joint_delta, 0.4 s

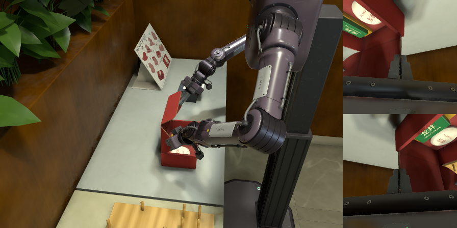R joints -22 39 -24 109 -16 -23 23, 395 -136 172, 56 43 -70, -62 78 -2, 2. L joints 17 63 -74 108 3 -16 48, 401 158 172, 55 -45 -71, 65 76 2, 2. Torso joints 901. Base. Camera 245 1082 1027, 13 -79 -60, -99 -15 -2

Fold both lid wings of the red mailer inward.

R449411462521695432440514 L437441499526649358500514 B500500500
